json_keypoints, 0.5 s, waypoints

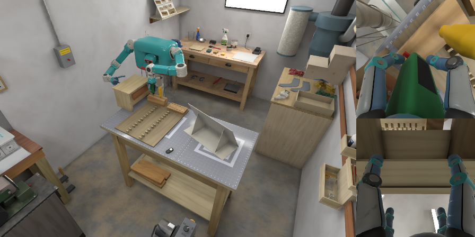R 413 -145 1131, 2 100 1, -70 1 71, 126, tips 0 -73 123, 73 0 123, 0 73 124, -73 0 123. L 338 179 1123, -1 0 -100, -3 100 0, 52, tips 0 32 122, 33 0 123, 0 -33 123, -32 0 122. Base. Camera 1655 1222 2123, -67 -39 -63, -50 86 0
{"right": {"points": [410.3, -265.4, 1129.4, 464.4, -146.0, 1079.1, 361.6, -145.0, 1182.9], "thumb": [0.0, -73.0, 123.4], "index": [72.8, 0.0, 123.4], "middle": [0.0, 72.7, 123.5], "ring": [-73.1, 0.0, 123.5]}, "left": {"points": [339.7, 179.0, 1243.0, 337.4, 215.2, 1123.1, 339.3, 143.5, 1122.9], "thumb": [0.0, 32.4, 122.5], "index": [32.9, 0.0, 122.7], "middle": [0.0, -32.6, 122.5], "ring": [-32.1, 0.0, 122.3]}, "base": [0.0, 0.0, 0.000]}

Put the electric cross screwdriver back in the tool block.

{"right": {"points": [410.0, -251.8, 1129.9, 464.0, -132.3, 1079.5, 361.2, -131.3, 1183.3], "thumb": [0.0, -72.9, 123.4], "index": [72.8, 0.0, 123.5], "middle": [0.0, 72.6, 123.6], "ring": [-72.3, 0.0, 123.7]}, "left": {"points": [340.6, 178.8, 1258.3, 338.2, 216.8, 1138.4, 340.2, 141.5, 1138.2], "thumb": [0.0, 34.6, 122.7], "index": [34.1, 0.0, 122.9], "middle": [0.0, -33.8, 122.7], "ring": [-33.5, 0.0, 122.5]}, "base": [0.1, 0.0, 0.000]}
